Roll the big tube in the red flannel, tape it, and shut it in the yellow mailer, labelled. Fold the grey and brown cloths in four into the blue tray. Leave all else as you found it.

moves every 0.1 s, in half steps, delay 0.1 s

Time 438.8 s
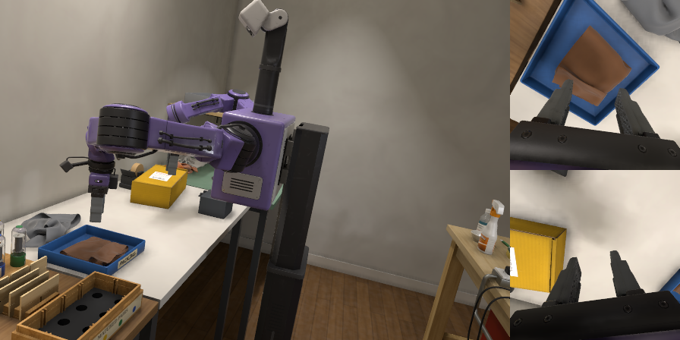C513 R436603612500600500534500406043e485533679 L404617519500600500471500596062e439541445

L456486515500448500497
L456490515500448500500
L458490514500448500497
L456490513500446500500
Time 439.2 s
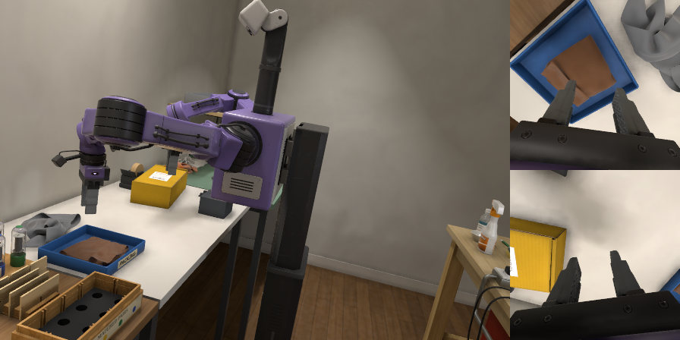C513 R436603612500600500534500406043e485533679 L397614521500600500445500584054e435538450

L458490514500446500500e481492528
L458490514500446500500
L458490514500448500495
L458492514501448502500
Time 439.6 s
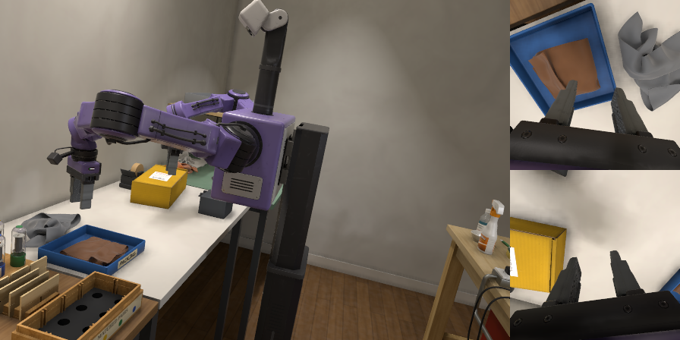C513 R436603612500600500534500406043e485533679 L390613523500600500424500565051e433536454

R500500500 L456492513501448502500
L458492514501448502500
L456490515500448500496
L458492514500446500500
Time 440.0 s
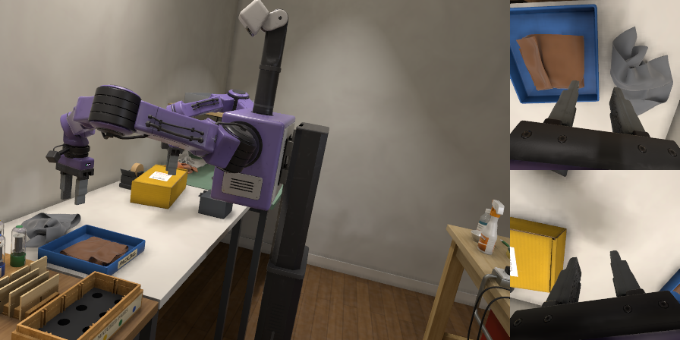C513 R436603612500600500534500406043e485533679 L384612525500600500409500541046e430534459

L460494514500446500500e486492531
L464500513500446500500e486500529
L467504510500448500500
L469508509500448500500
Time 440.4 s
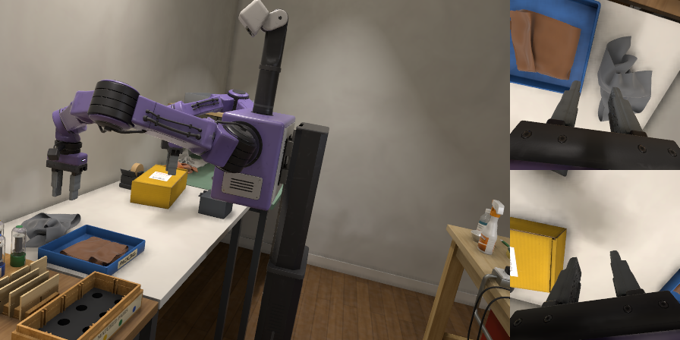C513 R436603612500600500534500406043e485533679 L378611528500600500401500514042e428532464

L471508509501448502500
L472508510501446502500
L472508510501446502500
L470508511500446500500
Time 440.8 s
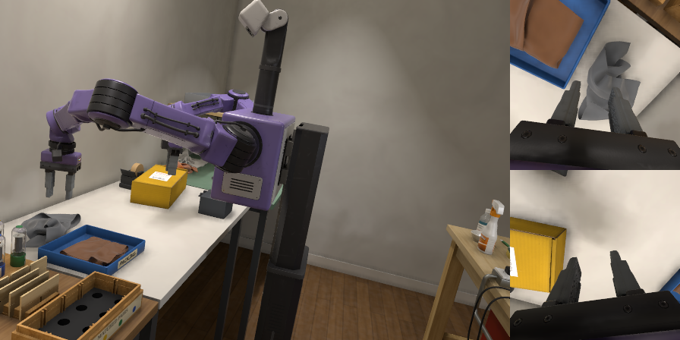C513 R436603612500600500534500406043e485533679 L373612529500600500401500486042e426532469

L469508509500448500500
L469508509500448500500e488504531
L470508511500448500500e490508528
L472508510500446500500
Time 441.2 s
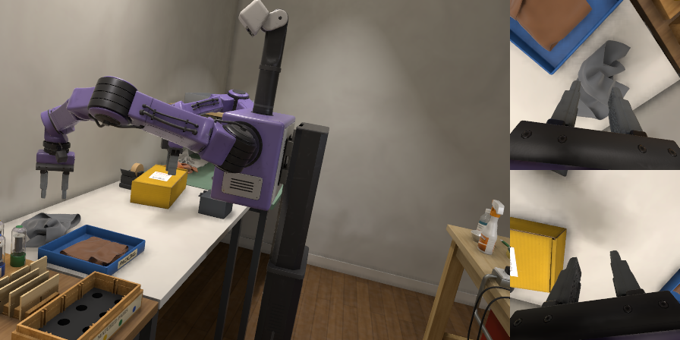C513 R436603612500600500534500406043e485533679 L368613531500600500409500458042e424532474

L472508510500446500500
L471510509501446502500
L469510509501448502500
L470516511501448504500
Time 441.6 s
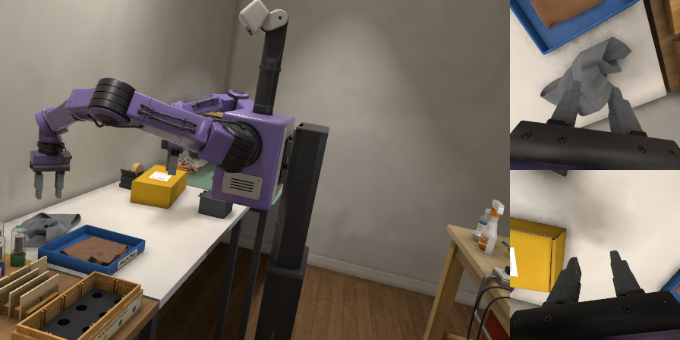C513 R436603612500600500534500406043e485533679 L364615532501600500425500434042e422533479

L470522511501448504500
L470528513502448506500
L470532511502448506500
L470532511502448506500e492522529
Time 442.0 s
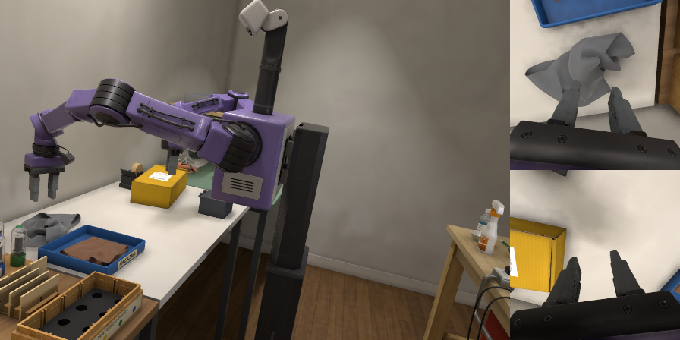C513 R436603612500600500534500406043e485533679 L359617534499600500446500416042e421534484

L470532511502448506500
L470530511500446506500
L470532511500448508500
L470530511500446508500
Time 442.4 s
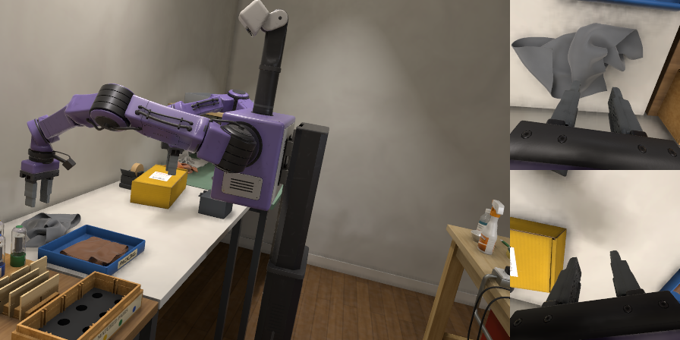C513 R436603612500600500534500406043e485533679 L355623535496600500471499404042e420537489

L472532510502448508500
L470530511502448508500
L472532510502450508500
L476528509502456506500
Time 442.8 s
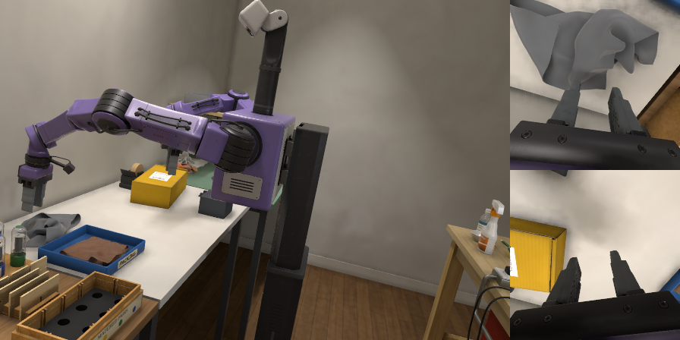C513 R436603612500600500534500406043e485533679 L350628537492600499502499400042e419542497

L479522508501464504500
L487512504501476504500
L492506502
hold
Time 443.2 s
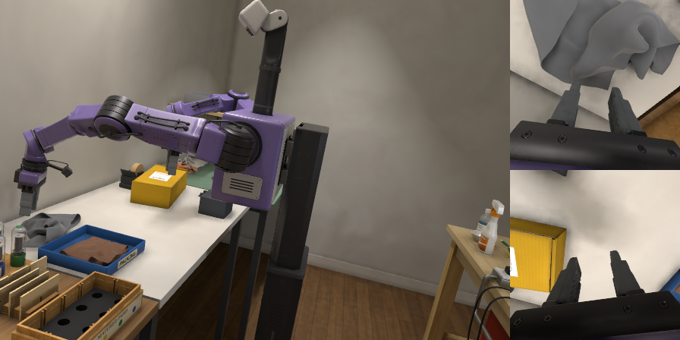C513 R436603612500600500534500406043e485533679 L347631538491600498520500402042e419544500

hold
hold
L500506500
L498514501
L496526499499500498500
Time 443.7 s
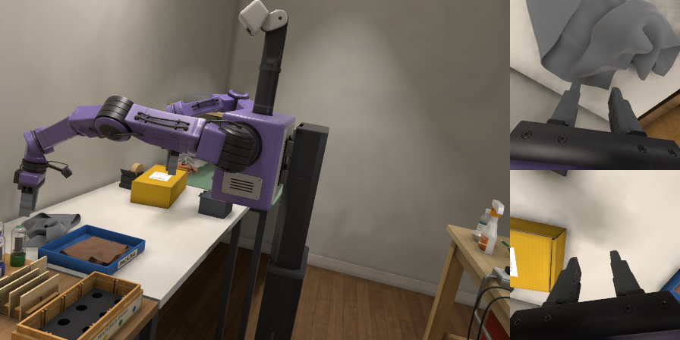C513 R436603612500600500534500406043e485533679 L346632538490599498522500403042e419545500

L494534500
L491540498
L491544498
L491546498501500498500
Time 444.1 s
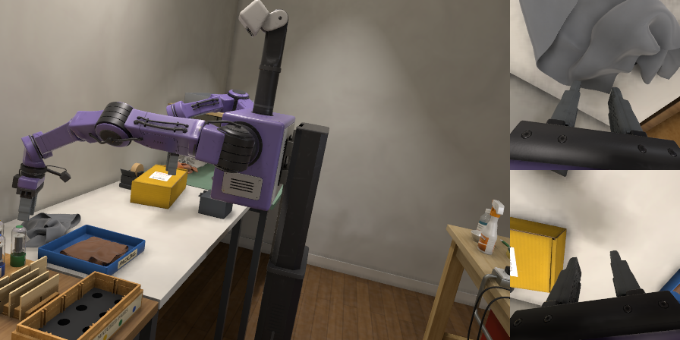C513 R436603612500600500534500406043e485533679 L345636538491600498523500403042e419549503

L493544498
L493538498
L496530499
L496520499
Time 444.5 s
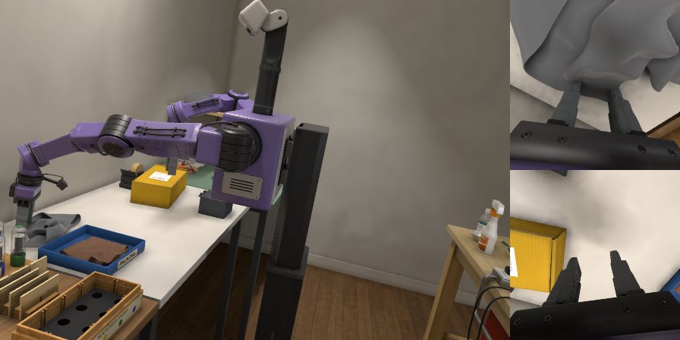C513 R436603612500600500534500406043e485533679 L344643538492600498523500403042e419557506

hold
hold
hold
hold
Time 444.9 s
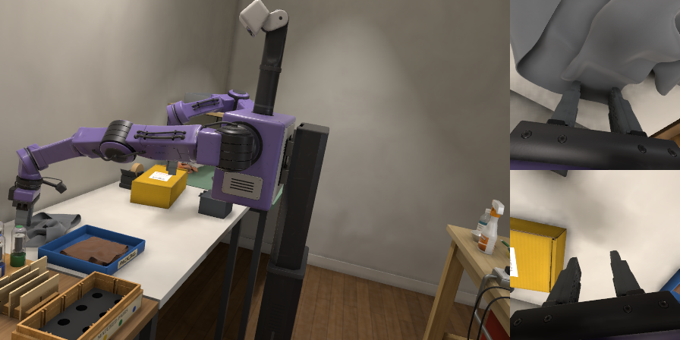C513 R437603612500600500534500406043e485533679 L344645538492600498523500403042e420560508

L500504500500500500494
hold
hold
hold
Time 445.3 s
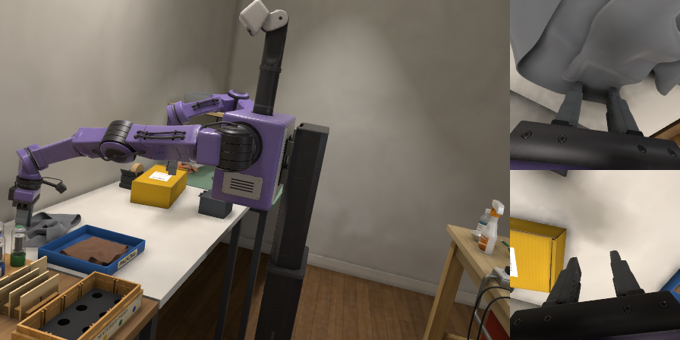C513 R436603612500600500534500406043e485533679 L344645538492600498523500403036e420560508

L500504500500500500495
hold
L500504500500500500495
hold
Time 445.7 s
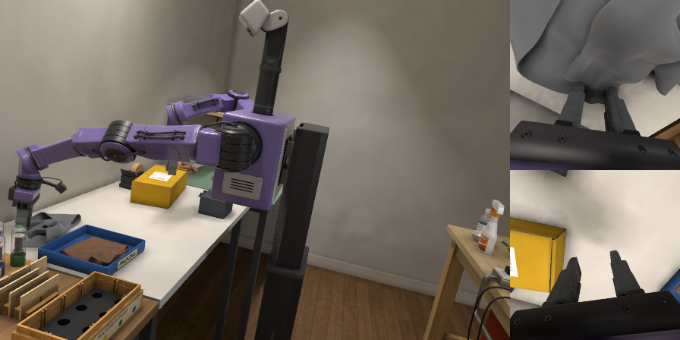C513 R436603612500600500534500406043e485533679 L344645538492600498523500403026e420560508

L500504500500500500495
hold
L500504500500500500494
hold
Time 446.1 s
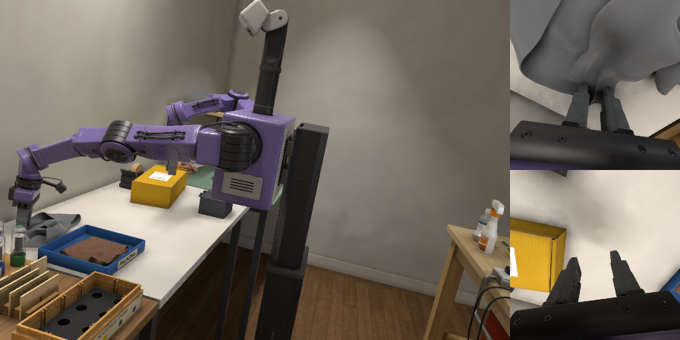C513 R436603612500600500534500406043e485533679 L344645538492600498523500403015e420560508

L502504499500500500496
hold
hold
hold
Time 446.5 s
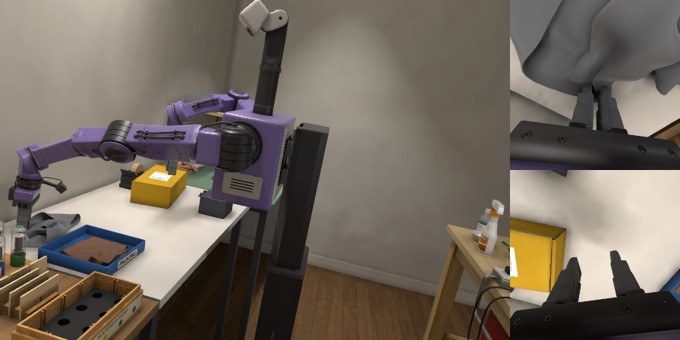C513 R436603612500600500534500406043e485533679 L344645538492600498523500403011e420560508

hold
L500504500500500500496
hold
L500504500500500500497
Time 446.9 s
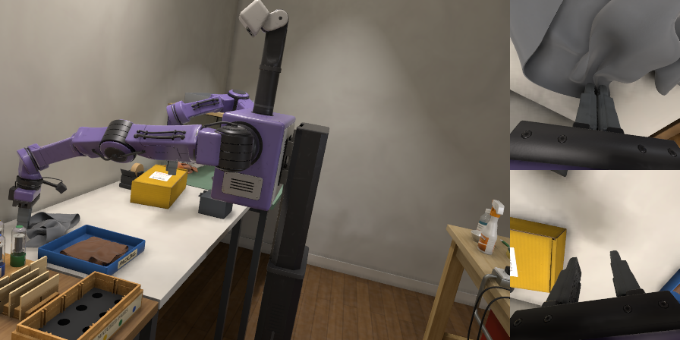C513 R436603612500600500534500406043e485533679 L344645538492600498523500403006e420560508

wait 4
L500504500502500499504
hold
hold
L500504500500500500500
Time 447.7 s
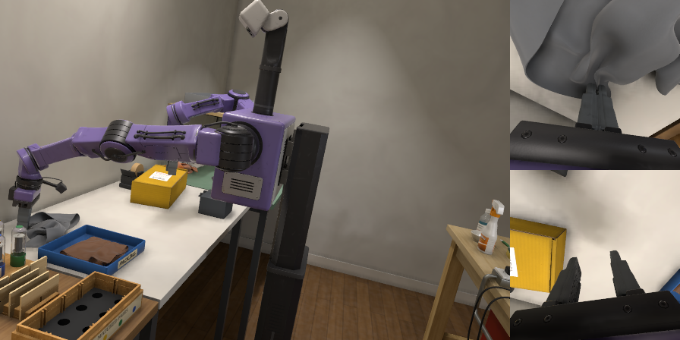C513 R436603612500600500534500406043e485533679 L344645538492600498522500403002e420560508

hold
hold
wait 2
L502488501
L505470503
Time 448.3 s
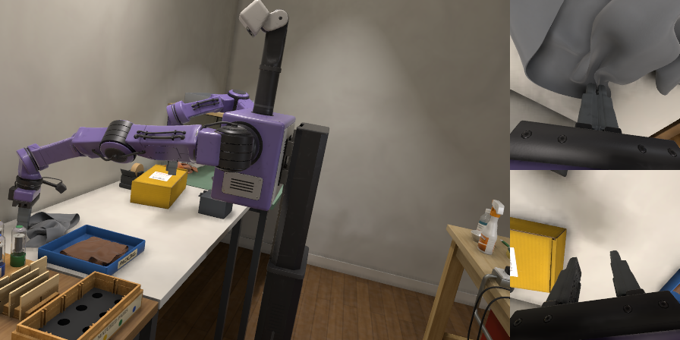C513 R436603612500600500534500406043e485533679 L344645538492600498522500403002e420560508

L510442505499500502500e489434464
L515416508
L520400511501500504500
L524394516501498504500
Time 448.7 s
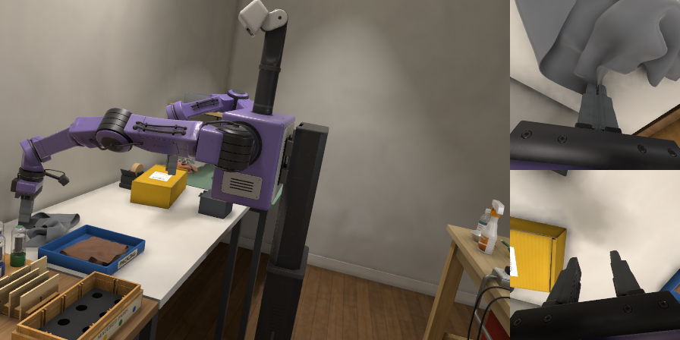C513 R436603612500600500534500406043e485533679 L345636539490600498522500403002e419552504

L526394517503496503500
L527396519503494503500
L529396521505494503500e515420473
L530396523505494503500e519426473
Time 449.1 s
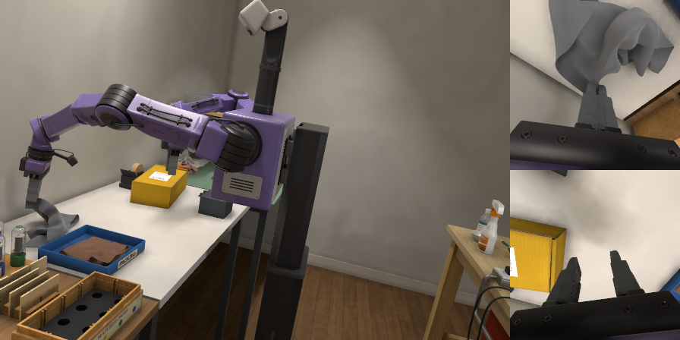C513 R436603612500600500534500406043e485533679 L348620542488599499524502403002e420537498

L532396522505494503500e522430475
L530394523505494503500e523432481
L530396523505494503500e526434484
L530396523503494503500e530436487
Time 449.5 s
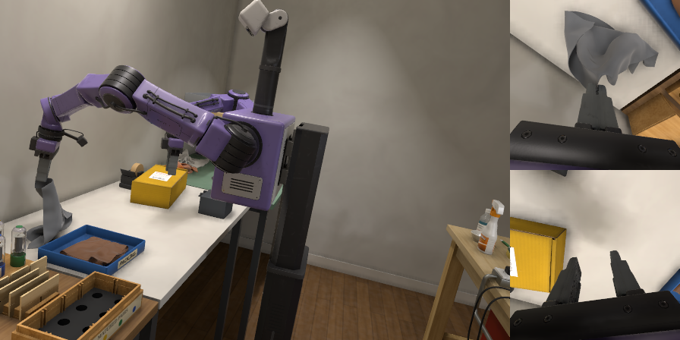C513 R436603612500600500534500406043e485533679 L354602546485599502527506404002e424523494

L530398524506494505500e528440490
L532400530506494505500e527444494
L535406540507494502500e527450500
L538412551509492502500e525456507
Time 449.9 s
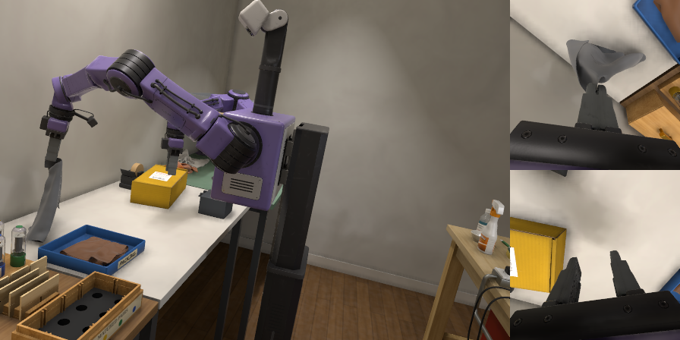C513 R436603612500600500534500406043e485533679 L358589549483598503530509405002e427516492

L540416559511492501500
L541418561511490501500
L541418561511490501500
L541416561511490501500
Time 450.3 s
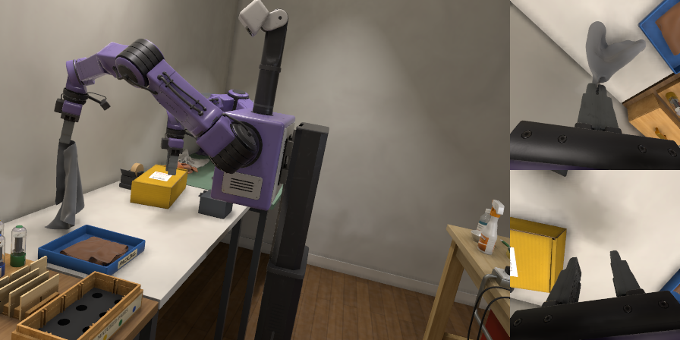C513 R436603612500600500534500406043e485533679 L364576558482598508534514407002e431509494

L542416563511492501500
L540418563511492501500e523472522
L542432571510490499500e521480527
L544446579512490499500
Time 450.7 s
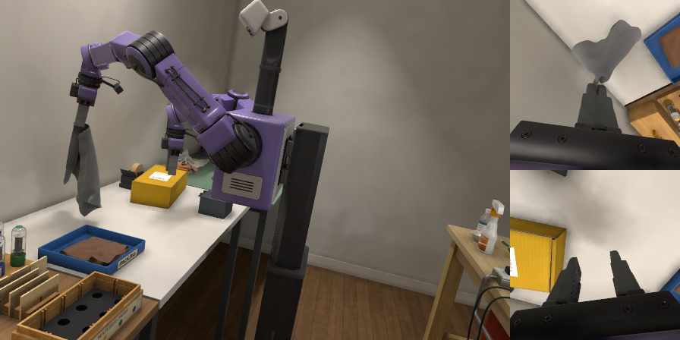C513 R436603612500600500534500406043e485533679 L370563567481597512538519410002e435504497

L546462586512488497500
L546470593512488497500
L547478597511488495500
L547480597511488495500
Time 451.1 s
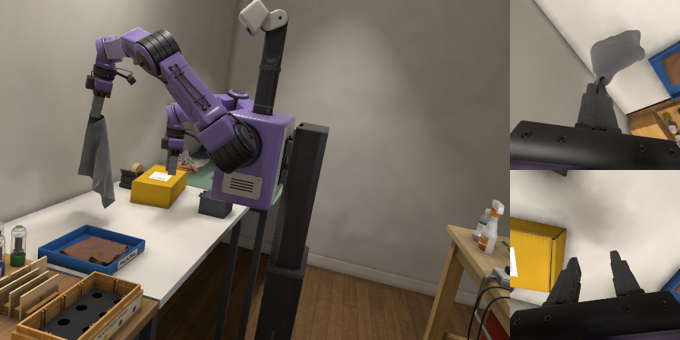C513 R436603612500600500534500406043e485533679 L377557580481597516544523413002e438501504

L542482586512490497500
L534486567510492497500e509504537
L521490542e504504522
L510496520504496499500e499504511
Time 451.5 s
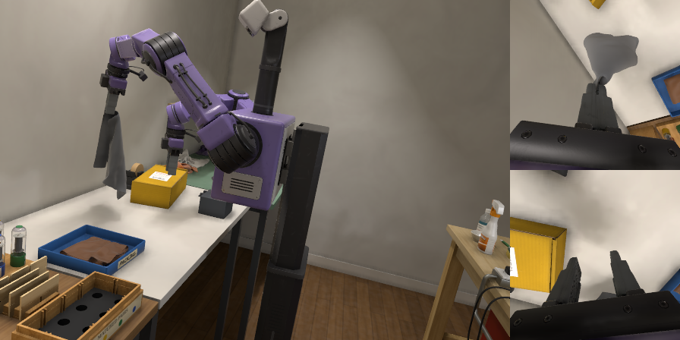C513 R436603612500600500534500406043e485533679 L383554594482596521550527417002e440501513

L504498507
hold
hold
hold
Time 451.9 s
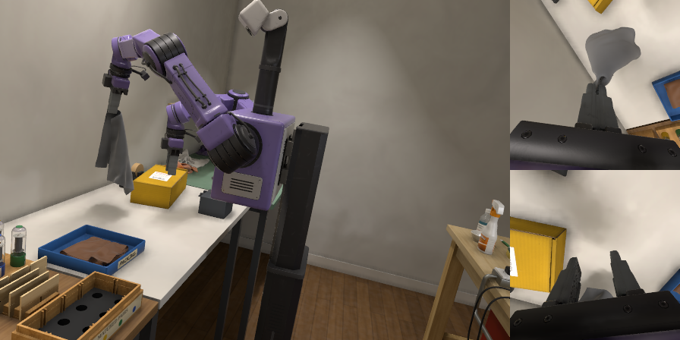C513 R436603612500600500534500406043e485533679 L384554595483596521550527418002e440502514

hold
hold
hold
hold
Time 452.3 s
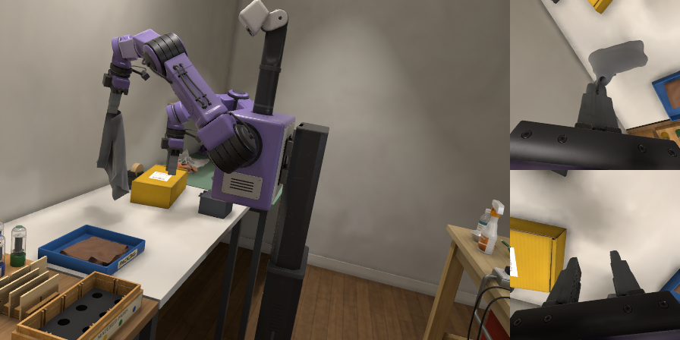C513 R436603612500600500534500406043e485533679 L384554595482596521550527418002e441502514

hold
hold
hold
hold
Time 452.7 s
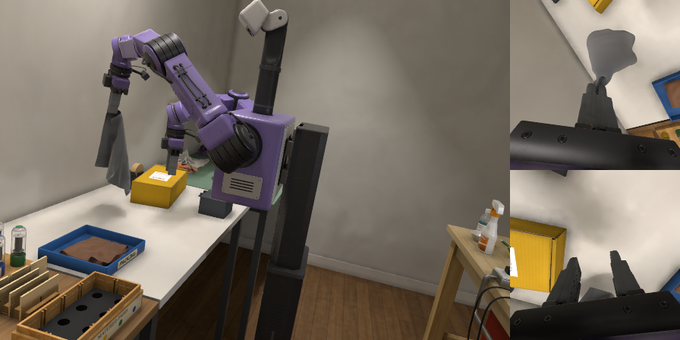C513 R436603612500600500534500406043e485533679 L384554595482596521550527418002e440502514

hold
hold
hold
hold
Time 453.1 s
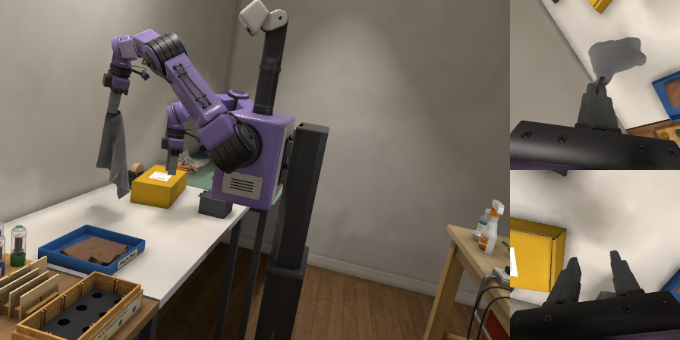C513 R436603612500600500534500406043e485533679 L384554595482596521550527418002e440502514

hold
hold
hold
hold
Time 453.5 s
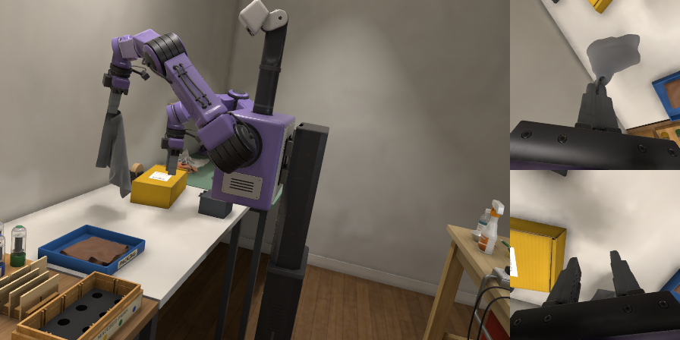C513 R436603612500600500534500406043e485533679 L384554595482596521550527418002e440502514

hold
hold
hold
hold
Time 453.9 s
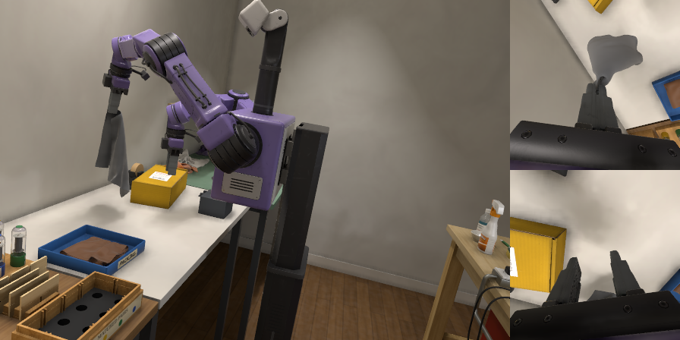C513 R436603612500600500534500406043e485533679 L384554595482596521550527418002e440502514

hold
hold
hold
hold
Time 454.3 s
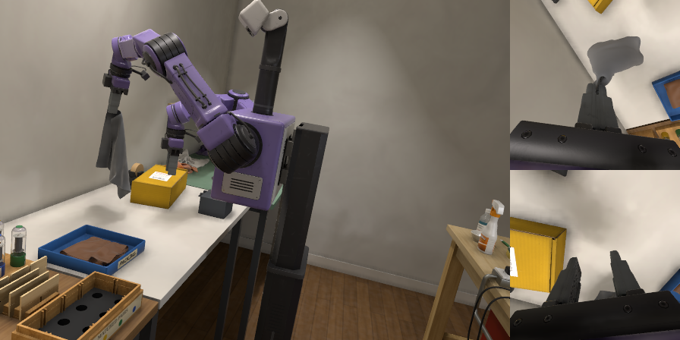C513 R436603612500600500534500406043e485533679 L384554595482596521550527418002e440502514

hold
hold
hold
hold
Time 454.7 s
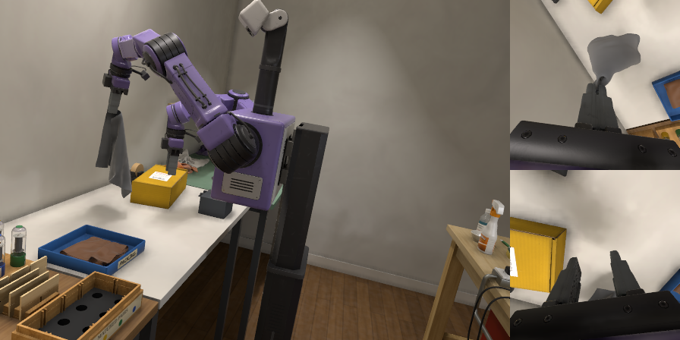C513 R436603612500600500534500406043e485533679 L384554595482596521550527418002e440502514

hold
hold
hold
hold
